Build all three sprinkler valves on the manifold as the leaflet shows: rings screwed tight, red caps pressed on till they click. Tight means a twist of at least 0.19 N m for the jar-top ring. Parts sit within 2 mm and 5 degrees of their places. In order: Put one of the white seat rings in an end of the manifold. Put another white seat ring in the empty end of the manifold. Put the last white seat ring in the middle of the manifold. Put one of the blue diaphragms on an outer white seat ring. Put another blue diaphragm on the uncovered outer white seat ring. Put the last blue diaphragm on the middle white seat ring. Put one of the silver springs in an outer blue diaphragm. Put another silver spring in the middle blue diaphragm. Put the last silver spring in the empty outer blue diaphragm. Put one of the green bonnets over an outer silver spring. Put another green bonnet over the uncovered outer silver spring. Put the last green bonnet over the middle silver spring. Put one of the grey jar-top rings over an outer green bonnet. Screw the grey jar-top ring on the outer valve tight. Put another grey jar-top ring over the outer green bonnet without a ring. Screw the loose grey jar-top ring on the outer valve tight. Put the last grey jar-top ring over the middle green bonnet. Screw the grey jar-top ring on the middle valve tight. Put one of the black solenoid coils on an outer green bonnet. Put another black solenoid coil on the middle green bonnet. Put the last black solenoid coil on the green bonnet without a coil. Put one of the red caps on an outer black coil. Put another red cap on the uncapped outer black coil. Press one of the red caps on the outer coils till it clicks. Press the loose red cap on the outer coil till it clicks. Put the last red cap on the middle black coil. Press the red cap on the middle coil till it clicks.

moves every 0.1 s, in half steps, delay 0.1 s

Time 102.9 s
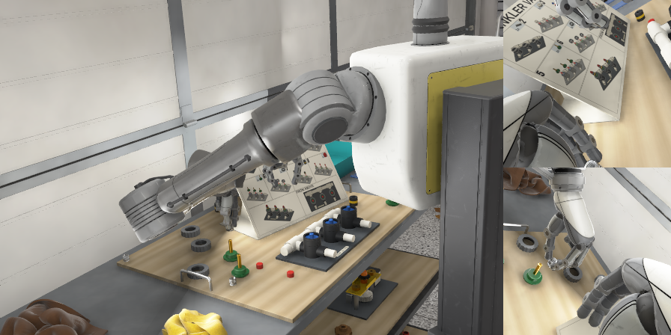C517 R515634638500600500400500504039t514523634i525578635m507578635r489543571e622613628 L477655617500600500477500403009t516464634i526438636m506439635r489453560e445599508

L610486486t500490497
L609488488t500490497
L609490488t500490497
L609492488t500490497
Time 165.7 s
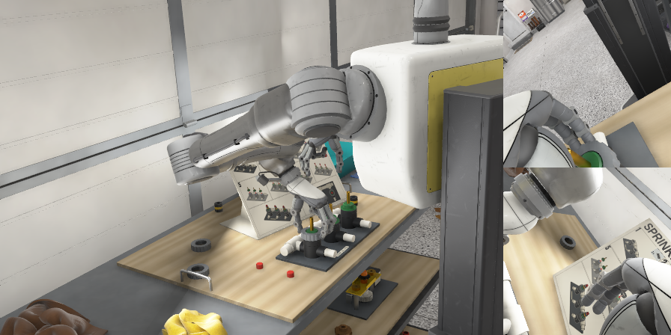C517 R545634656500600500400500503076t511505634i526597636m507597636r489543571e657576643 L530661607500600500412500548052t513484634i526415635m506416635r489454560e462588553

Lt500484498i499508500m500508499
Lt500495500i500503500m500503500
L500496496500498500500t500501500i500499500m500499500
L500498496500496500500
L499498497500492500500i500499500
L499498497501482498500t500500499i500499500m500499500
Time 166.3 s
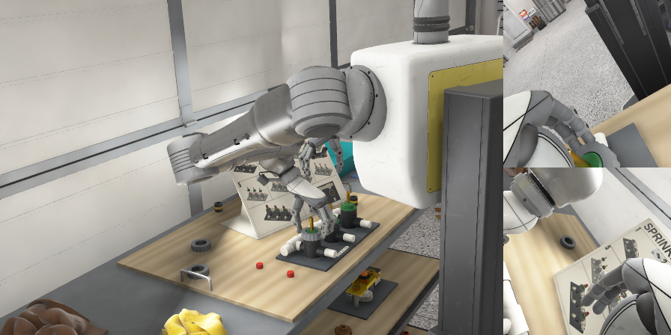C517 R545634656500600500400500503076t511505634i526597636m507597636r489543571e657576643 L530661607500600500411500546056t513486634i526414635m506414635r489454560e462588553

L499498497501468498500t500502500i500497500m500497500
L499500497500440500500
L499500497500414500500i500499500
L498498495502400501500r500502505
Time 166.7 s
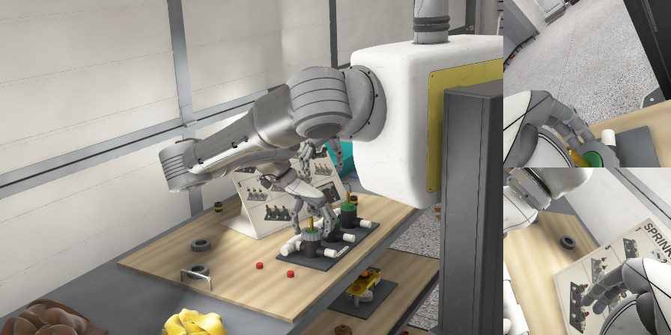C517 R545634656500600500400500503076t511505634i526597636m507597636r489543571e657576643 L530661607499600499401499516061t512488634i526411635m506411635r489454560e458590547

L500498496503396499500t500499500
L502498496503396499500r500501507e499576406
L502498496503398499500r500501505
L503498497503396499500r500501504
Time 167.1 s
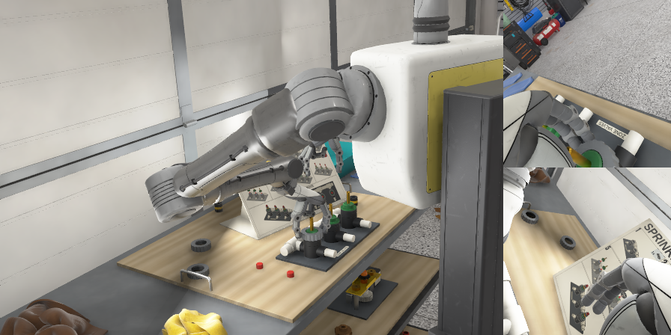C517 R545634656500600500400500503076t511505634i526597636m507597636r489543571e657576643 L530661607499600499412499453060t512488634i526411635m506411635r489456565e453599530

L503500497504396500500
L501500498504396502500r500500501
L501498498503396503500m501500500r500500502
L501500498501396503500
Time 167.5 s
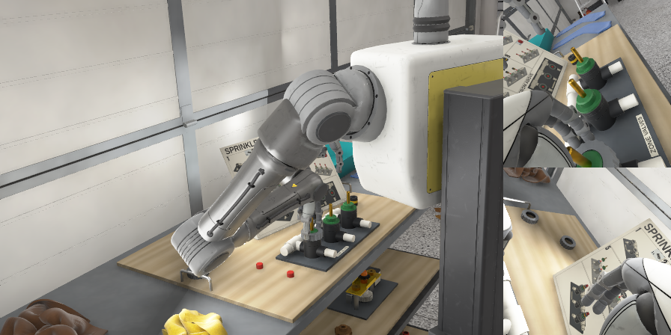C517 R545634656500600500400500503076t511505634i526597636m507597636r489543571e657576643 L530660607501600499475500403060t512487634i526411635m506411635r489457569e467622515

L501500498501398503500
L501498498500414504500
L501498498500432504500
L501500498500452504500
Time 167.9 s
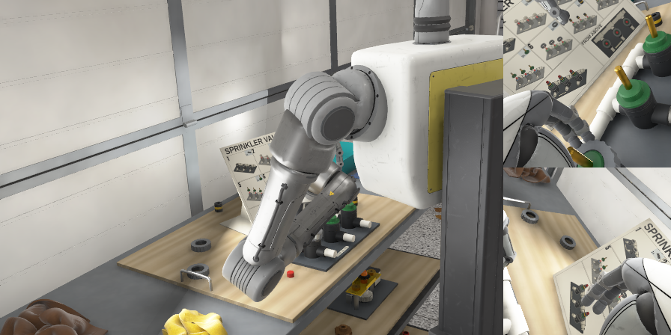C517 R545634656500600500400500503076t511505634i526597636m507597636r489543571e657576643 L530660607501600500540499408060t512487634i526411635m507411635r489457571e492638513

L501500498501470503500
L499498497499486502500
hold
hold
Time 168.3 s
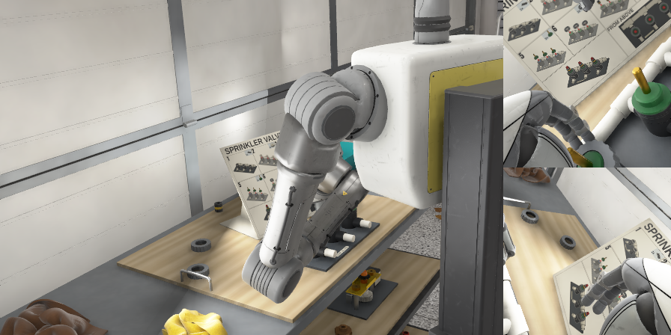C517 R545634656500600500400500503076t511505634i526597636m507597636r489543571e657576643 L530660607501600500556500417060t512487634i526411635m507411635r489457571e502641515

hold
Lt501497500i500504500m500504500
L502498496502504501500t501495500i500505500m500505500
L502498496502514501500i500505500m500505500e476494501
L499500497500526500500t500497500i499502500m500502500
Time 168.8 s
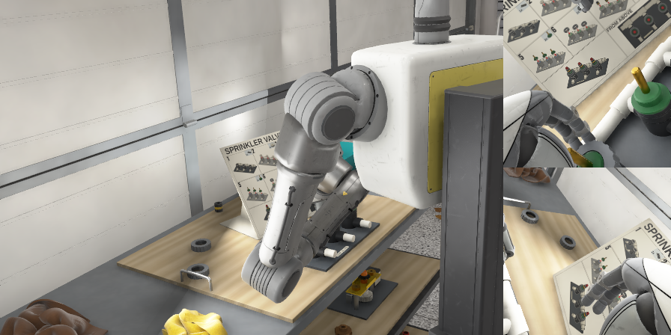C517 R545634656500600500400500503076t511505634i526597636m507597636r489543571e657576643 L530660607500600500555500416056t513485634i526414636m507413636r489457571e502641515

L499500497500546500500t500490499i499505500m500506499r500500498
L499498497500568500500t501482498i499509499m500509498r500500497
L499500497501588498500t501479497i499510499m500510498r500500497e387446491
L499500497499602497500t501479496i499512498m500511497r500500497
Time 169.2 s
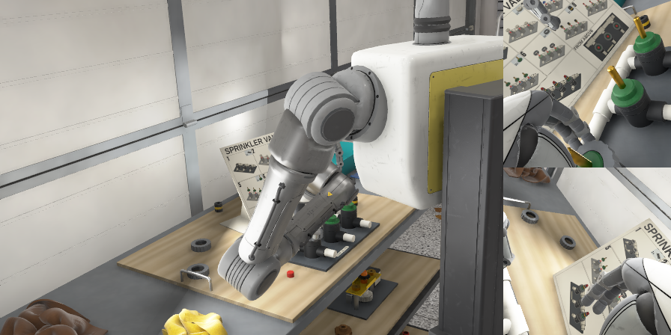C517 R545634656500600500400500503076t511505634i526597636m507597636r489543571e657577643 L530661607499600500519500402053t513484634i526415636m507414635r489457569e490637513

L499498497499608497500t501479496r500500497
L499498497499610497500t501479497r500500497
L500498496499608497500t501479497r500499497
L500498496499608497500t501479497r500499497
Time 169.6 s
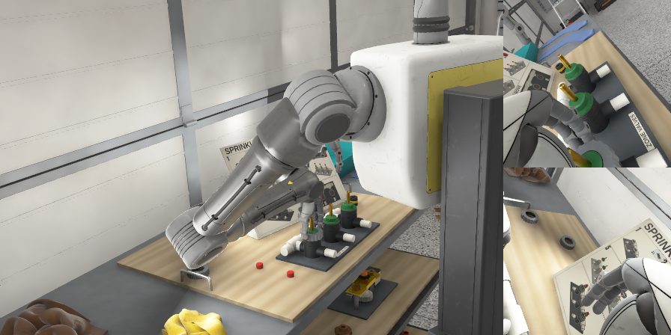C517 R545634656500600500400500503076t511505634i526597636m507597636r489543571e657577643 L530661607498600500445499416053t513484634i526415635m507415635r489457565e464619517

L500498496499608497500t501479496r500499497
L499498497499604497500t501479496e475388600
L499498497497590497500t501479496i499510499m500510498r500499498
L500496496497572497500t501479497i499511499
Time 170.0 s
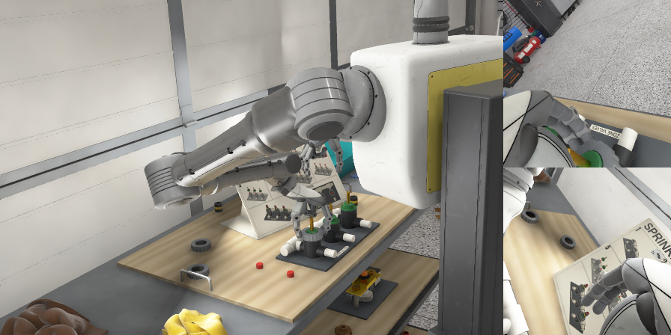C517 R545634656500600500400500503076t511505634i526597636m507597636r489543571e657576643 L530661607499600501403499476053t513484634i526415635m507415635r489455562e452594534

L500496496498550499500t500479497r500498499
L500498496498532499500t500479497
Lt500479497m500511498
L500498496500504500500t500479497
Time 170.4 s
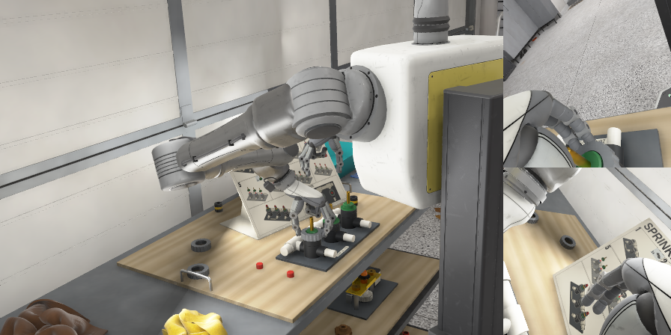C517 R545634656500600500400500503076t511505634i526597636m507597636r489543571e657576643 L530661607500600500400500509053t513484634i526415635m506415635r489453560e455588544

Lt500478496
L500498496t500478496
Lt500484497i499508499m500508498
Lt500494500i500503500m500503500
Lt500501500i500499500m500499500
L500498496500498500500
L499498497500494500500i500499500m500499500
L499498497500482500500t500501500i500499500m500499500
